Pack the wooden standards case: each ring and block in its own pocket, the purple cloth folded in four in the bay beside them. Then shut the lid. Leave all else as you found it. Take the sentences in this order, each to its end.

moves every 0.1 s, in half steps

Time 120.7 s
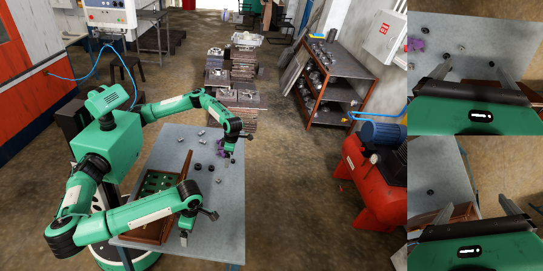C538 R492708371499600500476500403110e404665343 L538709473500600500475500403110e498667556

R498498503 L498498503500500500497
L495508511
L490522525500498500493
L484540542
L478556558500496500493
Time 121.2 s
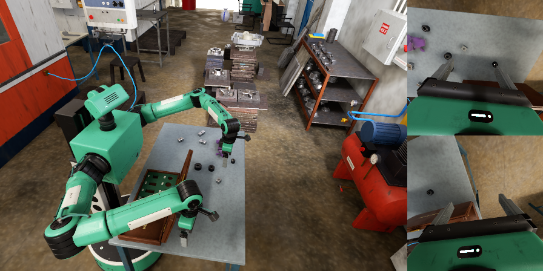C538 R492708371499600500476500403110e404665343 L536716479500600500476500403093e498670562

L476568568
L475570570500496500493e494530573
L473572569500494500500e491530571
L473570569500494500492e489532567
L473572569499496502500e487536566
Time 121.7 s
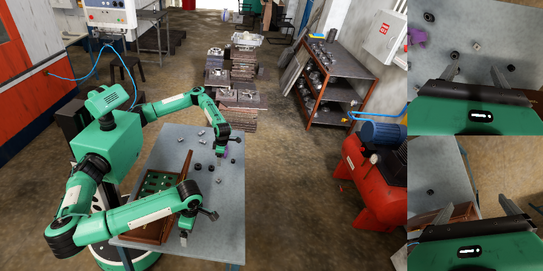C538 R492708371499600500476500403110e404665343 L530735497501600500481500402078e496678582

L475570570499496502493
L475572570500496500500
L473570569500494500493
L474570567
L477572564502496501500e477532552
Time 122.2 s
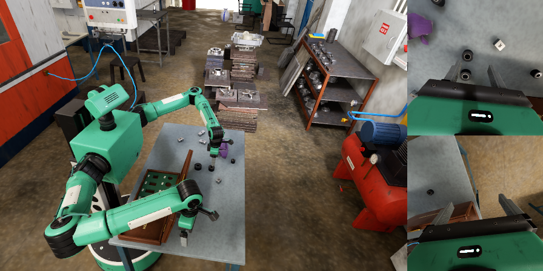C538 R492708372499600500476500403110e404665343 L523754515500600500485500401064e491688600

L481566550502496501500e483526537
L488556528e492524519
L495536511e499516504
hold
hold
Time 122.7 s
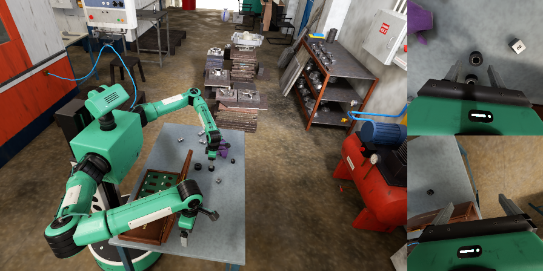C538 R492708372499600500476500403110e404665343 L521765520500600500487500401064e488692605

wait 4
L497498501
hold
hold
L499500502
L500518500
L501536498500500500492
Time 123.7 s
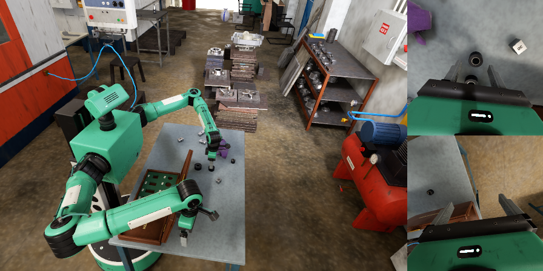C538 R492708372499600500476500403110e404665343 L521767520500600500487500401060e488693605

L501544498
L500542500
L499528502
L498514503
L499504502
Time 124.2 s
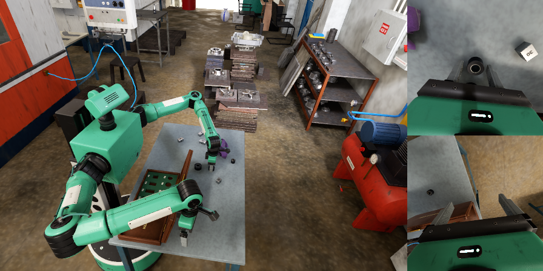C538 R492708372499600500476500403110e404665343 L522775520500600500487500401056e489697604

L497500501498500499497
hold
L499498502500500500479
hold
hold
hold
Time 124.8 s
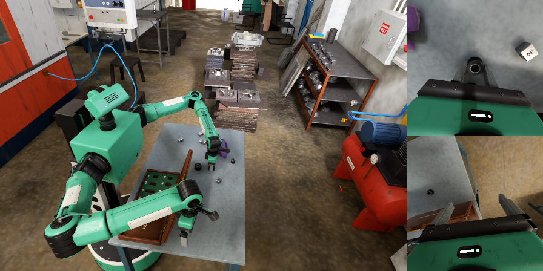C538 R492708372499600500476500403110e404665343 L522775520500600500487500401039e489697604

L498486499500500500493
L500462500
L500430500e496468502
L499402502e494456501
L502388501e492456504
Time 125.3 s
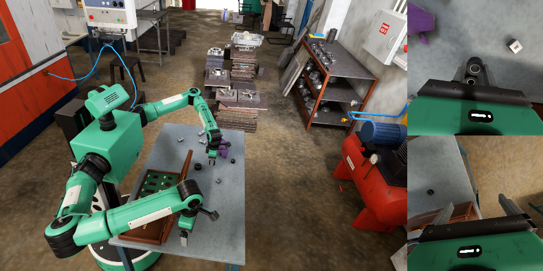C538 R492708372499600500476500403110e404665343 L522760520500600500486500401039e488692605

L506384499e495456497
L508386498e496452492
L508386498
L508386498
L510386499
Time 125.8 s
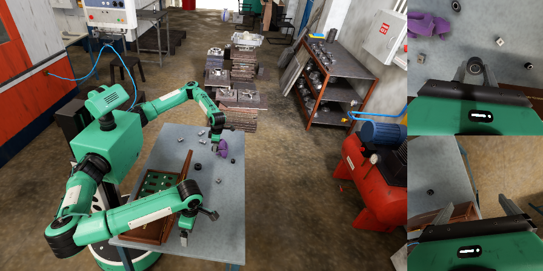C538 R492708372499600500476500403110e404665343 L524730519500600500486500401039e486680604

L504386498e497454483
L497386493e496450481
L477398480e498454477
L449418465e501460474
L423446453e501466474
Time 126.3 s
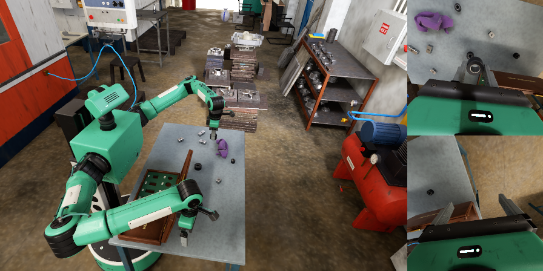C538 R492708372499600500476500403110e404665343 L518704514500600500486500401039e485668600

L410472444e503474473
L404490443e506476470
L402496441e507476468
L399498442e508474460
L401498443e508472452
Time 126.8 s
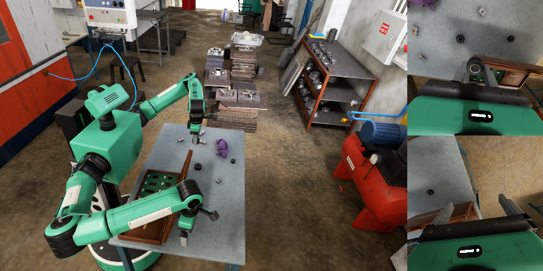C538 R492708372499600500476500403110e404665343 L493702498500600500486500401039e486660591

L402498441
L400498440
L401498443
L399498442
L402500441e497462426
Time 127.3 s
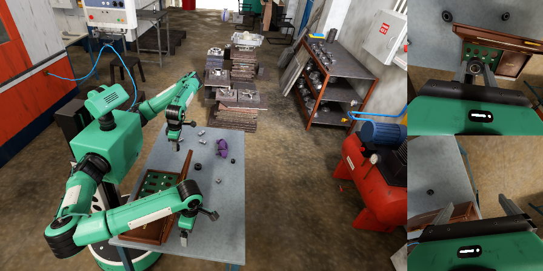C538 R492708371499600500476500403110e405665343 L467702483500600501486501401039e487651575

L402502441
L407518445
L418544450
L441572463
L470596477e518522447
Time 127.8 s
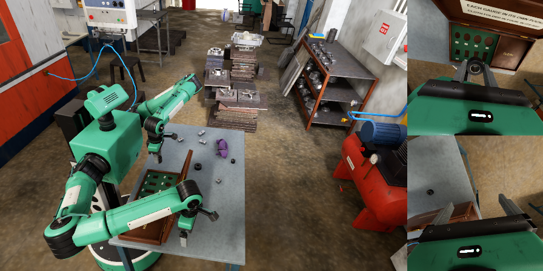C538 R492708371499600500476500403110e405665343 L447714470500600501486501401039e486645554

L492608490497500501500
L504612498
L508612503
L508610503
L506610502e522552467
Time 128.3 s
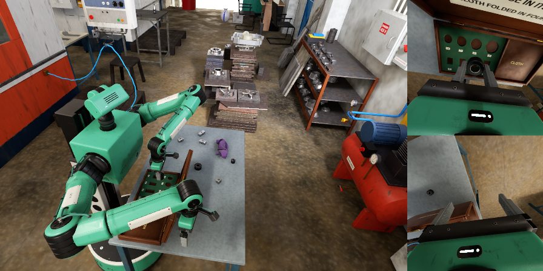C538 R492708371499600500476500403110e405665343 L449744469500600500487500401039e493657545

L507608500e519552465
L504596501
L502574501
L499546502
L498520503
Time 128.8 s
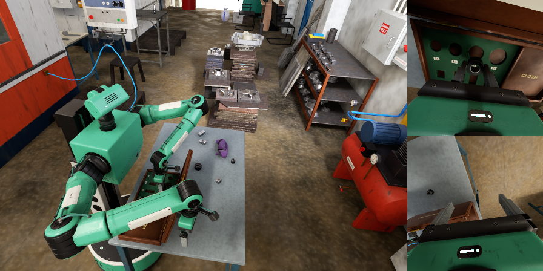C538 R492708371499600500476500403110e405665343 L450765469500600500487500401039e497669537

hold
hold
hold
hold
L512510501
L522520500
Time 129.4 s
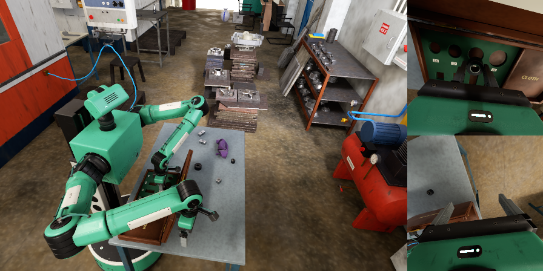C538 R492708371499600500476500403110e405665343 L451766469500600500487500401039e498670537

L519524501
L512518501
L506514502
L505510503
L503512502
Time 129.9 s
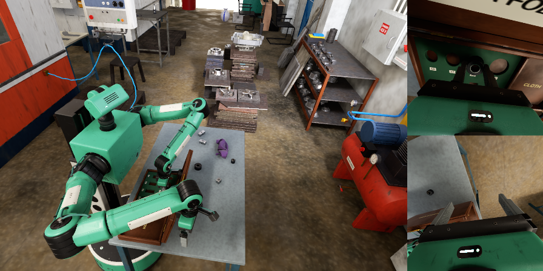C538 R492708371499600500476500403110e405665343 L454771469500600500487500401039e499674538

L501512503
L499510502
L497506501500500500510
L497504501500500500506
L498502503e498496496
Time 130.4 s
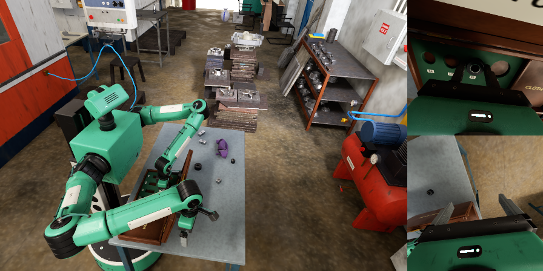C538 R492708371499600500476500403110e405665343 L454773468500600500487500401045e499675537

Le498498496
L498496503
L499476502
L499448502
L498416503
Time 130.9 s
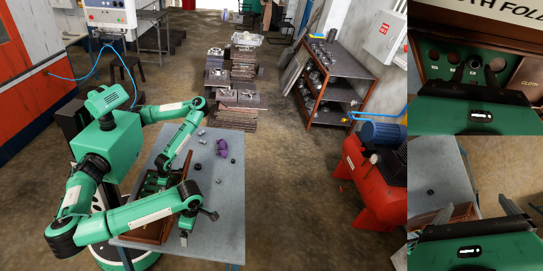C538 R492708371499600500476500403110e405665343 L454766469500600500487500401045e498672538

L496396502500500500503
L493386503e478436533
L491386503
L489384502
L491386503
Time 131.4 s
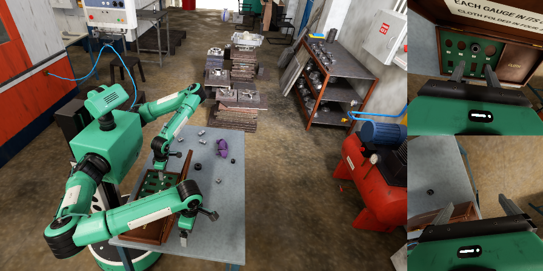C538 R492708371499600500476500403110e405665343 L452736469500600500486500401048e493656547

L491386503
L491386506500500500504e471454529
L500388514e473458537
L514394526500500500506e477470549
L538418547
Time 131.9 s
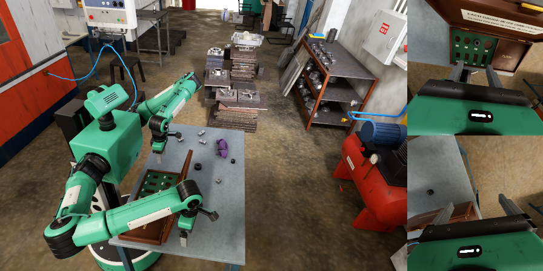C538 R492708371499600500476500403110e405665343 L453708472500600500486500401055e486644558

L562444566
L576472577
L581490581501498498503
L581500581
L581500581e491540585
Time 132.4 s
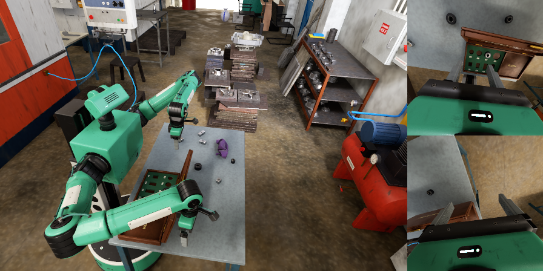C538 R492708371499600500476500403110e405665343 L474702492500600499487499401058e485652582

L581500581e487538580
L581500581500500500504e486540575
L581502583e484540567
R499498502 L581508581
L574526576
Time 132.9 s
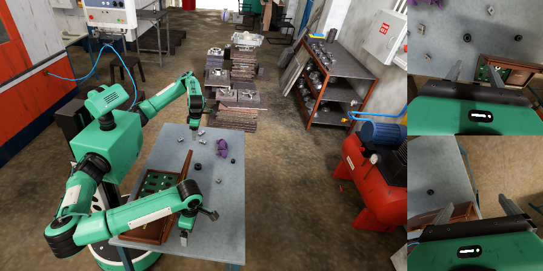C538 R492708372499600500476500403110e405665343 L496704513499600499487499401062e481663603

L561550567503500499504
L538578547
L515600527e499546526
L499610512e503542517
L489610505499500497504e507542507
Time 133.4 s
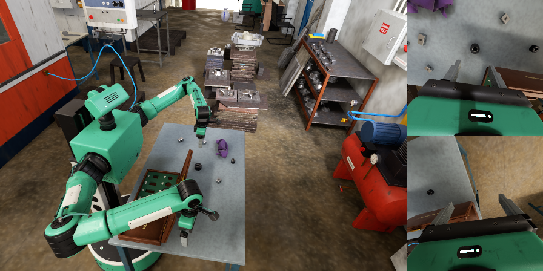C538 R492708372499600500476500403110e405665343 L503728522500600500487500401070e479675612

L486612503e509544504
L487612501500500500500e511546505
L487610501e513546499
L487608501e513542494
L492588502
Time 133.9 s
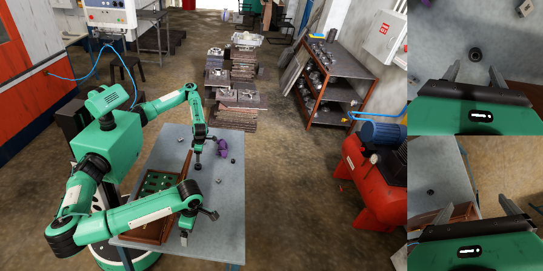C538 R492708372499600500476500403110e405665343 L500757523500600500487500401070e482687612

L494564501
L497534501
hold
hold
hold
L497520501
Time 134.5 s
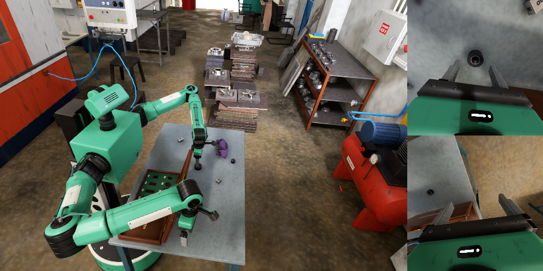C538 R492708372499600500476500403110e405665343 L500764522500600500487500401070e483691612

L497544501500500500494
L497552501
L499544502
L498530503
L497516501
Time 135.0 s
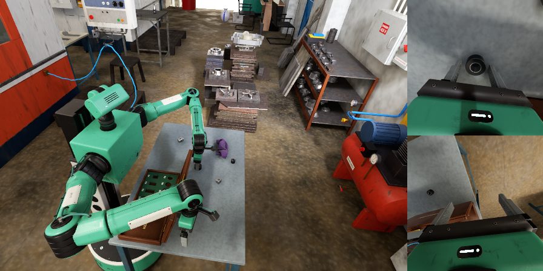C538 R492708372499600500476500403110e405665343 L500775523500600500487500401064e485696611

hold
L497500501498500499497
L499498502498500499477
hold
hold
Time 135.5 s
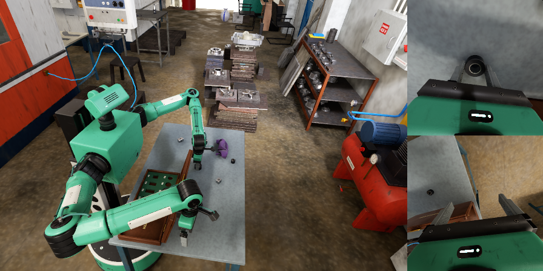C538 R492708372499600500476500403110e405665343 L500776523500600500487500401047e484697611

hold
L497494501500500500492
L497474501e501484496
L500448500
L500418500
L500396500
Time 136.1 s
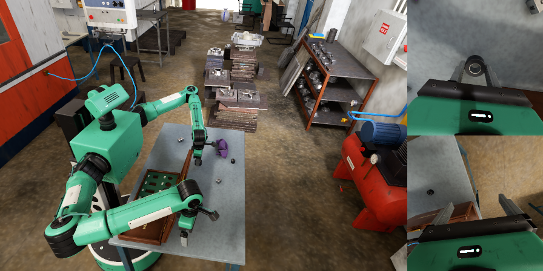C538 R492708372499600500476500403110e405665343 L500763523500600499487499401047e483692612

L504386501e490454501
L507384500e492450494
L508386498e493452493
L508386498e494456491
L508386498e495458489
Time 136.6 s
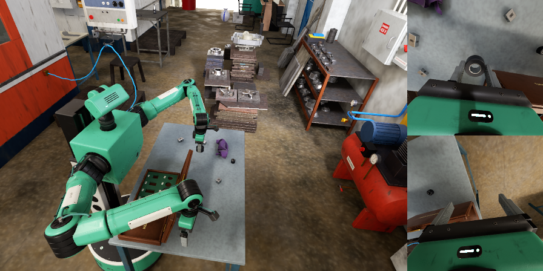C538 R492708372499600500476500403110e405665343 L502733522500600500487500401047e480680613

L508388498e496458488
L506388494e498456482
L497392486e501456477
L476406467e508454462
L456424447e515452450
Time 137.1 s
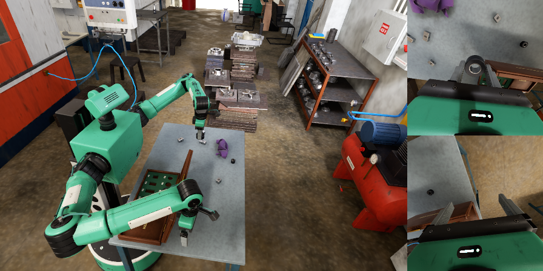C538 R492708372499600500476500403110e405665343 L500707517500600500487500401047e479668608

L440452428e518452440
L428478420e521458432
L423494417e522462428
L422498419e521464422
L424498420e519466419
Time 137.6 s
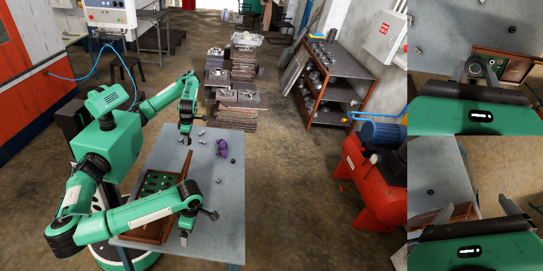C538 R492708371499600500476500403110e405665343 L481702496500600500487500401047e484656590

L422498419e515466414
L422498419e511466409
L422498419e506466405
L425498418e501466402
L425498418e496470398
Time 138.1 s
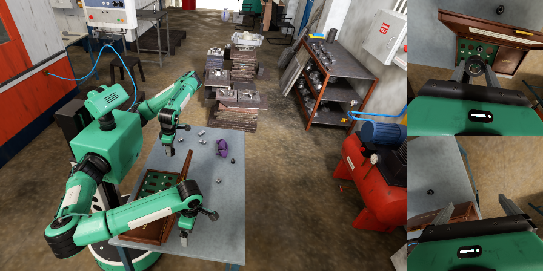C538 R492708371499600500476500403110e405665343 L461702474500600500487500401047e486646566

L424502420e491474398
L427510422e489480398
L437534429e493494403
L449562439e499510412
L471586464e509526436
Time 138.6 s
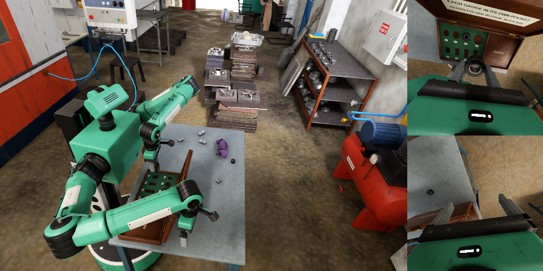C538 R492708371499600500476500403110e405665343 L445712455500600501487501401047e483642540

L491602484e518538455
L505610496e524546468
L507608500e524548471
L509608501e523548470
L508606503e521550468
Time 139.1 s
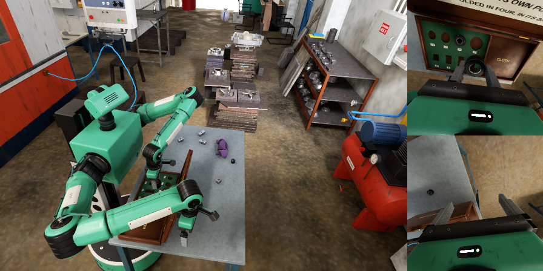C538 R492708371499600500476500403110e405665343 L446742454500600500487500401047e488653530

L506608502e518552466
L506604502e515554464
L503584502e512546472
L501560503e509536480
L499530502e505520489
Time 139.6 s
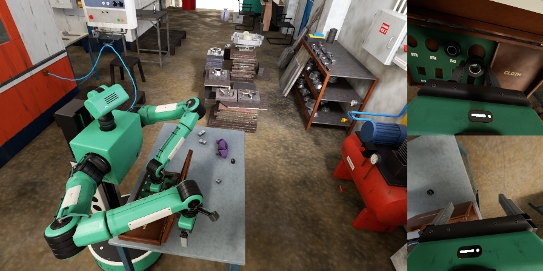C538 R492708371499600500476500403110e405665343 L448764453500600500487500401047e492665522

Le502508497
hold
L498496503
L501500503
L509510501
L517520499
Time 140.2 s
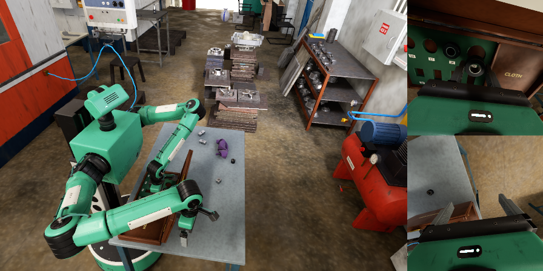C538 R492708371499600500476500403110e405665343 L449766453500600500487500401047e492666521

L517522499
L512516501
L506512502
L503512502
L501512503
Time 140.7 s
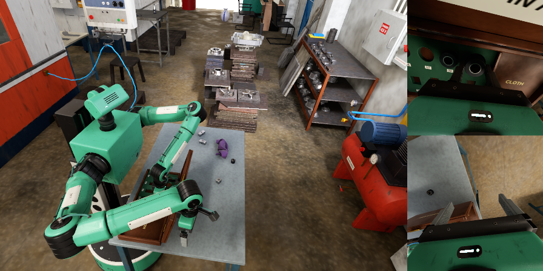C538 R492708371499600500476500403110e405665343 L452771453500600500487500401047e494670521

L499512502
L498510503
L498506503500500500510
L498502503500500500505
L499498504
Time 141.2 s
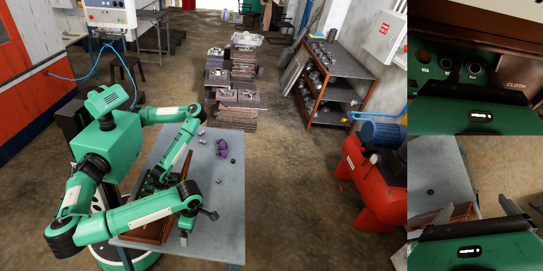C538 R492708371499600500476500403110e405665343 L452773453500600500487500401052e494671520

L499478502e497486505
L499452502e496472517
L499422502500502500500e492458526
L496402502500506500500e490452532
L493392503500514500500e490452537
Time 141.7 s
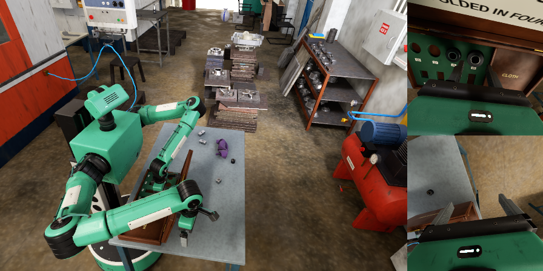C538 R492708371499600500476500403110e405665343 L452759453500600500485500401052e492662525

L492390502500522500500e491458535
L491390503500528500500e489462534
L491390503500528500500e489464531
L491390503500528500500e488468528
L491390503502528501503e487472523
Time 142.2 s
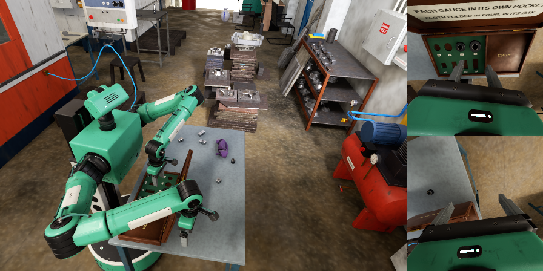C538 R492708371499600500476500403110e405665343 L449730453500600499462500407052e489651534

L498392503502530501500e488476521
L509396501500532500500e492482519
L534410499500534500500e501494520
L561430495500534500500
L585458492500532500500
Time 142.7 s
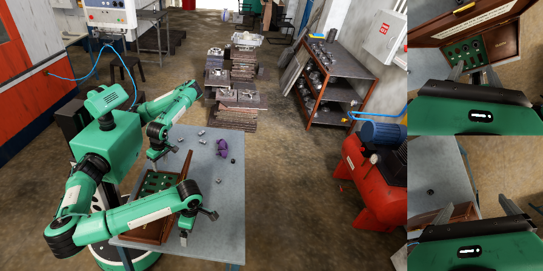C538 R492708371499600500476500403110e405665343 L456705453500600500437500423055e488648540

L600482490500530500500
L608496490500530500500
L608500490501528498500e519534501
L606500489499528497500e514528497
L606500489499528497500e513530492
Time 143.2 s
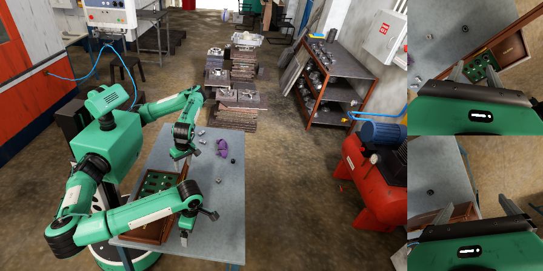C538 R492708371499600500476500403110e405665343 L484702449499600500418500443055e493657541

L605508491498528499500e513534487
L602520491498530499500e514536483
L587542493499534497500e517542482
L564568495501536498500e518550483
L533590498501534498500e520558492
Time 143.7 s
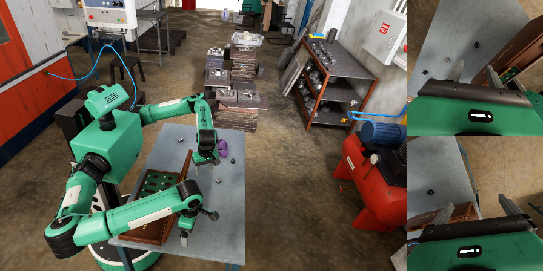C538 R492708371499600500476500403110e405665343 L508711447499600500405499469055e497667538

L509602501498532499500e519558501
L494606501498530499500
L491606503498528499500
L486606503498528499500
L488606504498528499503e512558501
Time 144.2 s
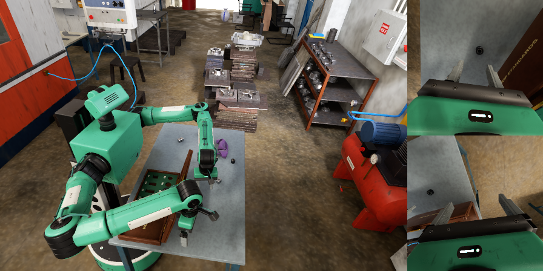C538 R492708371499600500476500403110e404665343 L508739447500600500400500496055e501683539

L486606503500528500500e508552496
L485600504500524500500
L479580505500516500500
L477556506
L483526503
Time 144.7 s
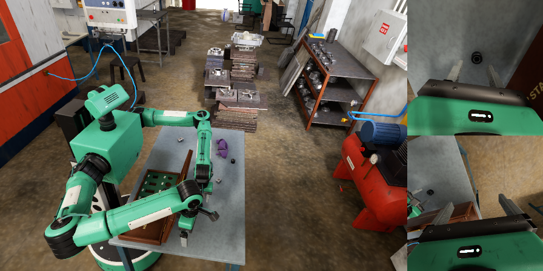C538 R492708371499600500476500403110e404665343 L504763447500600500401499514058e503695539

L493506503
hold
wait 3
L499498504
hold
hold
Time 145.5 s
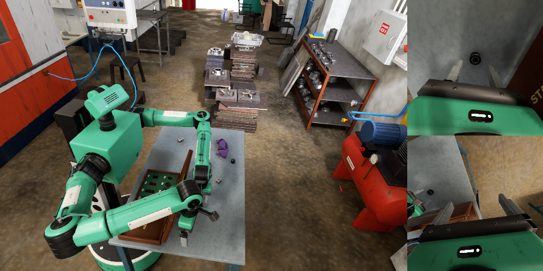C538 R492708371499600500476500403110e404665343 L503764447500600500401500513058e503695539

hold
Le498482496
Le494456487
Le491440484
Le487434479
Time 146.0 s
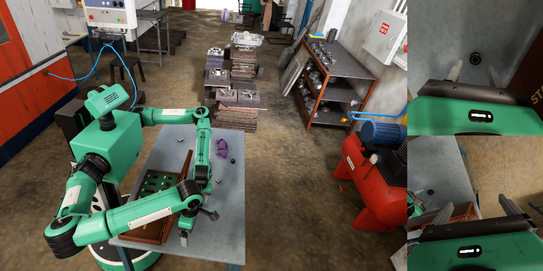C538 R492708371499600500476500403110e404665343 L503764447500600500401500513058e502687538

Le484434477
Le486452481
hold
hold
hold
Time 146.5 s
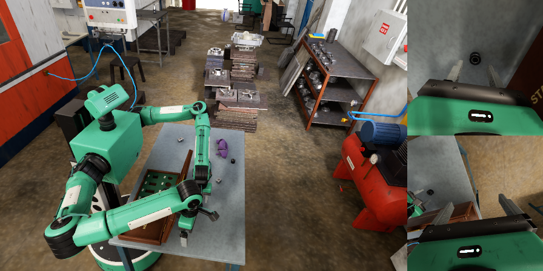C538 R492708371499600500476500403110e405665343 L503764447500600500401500513058e499677535

L498520503
L496540502498500499491e503522488
L496548502
L499542502500500500491
L499530502
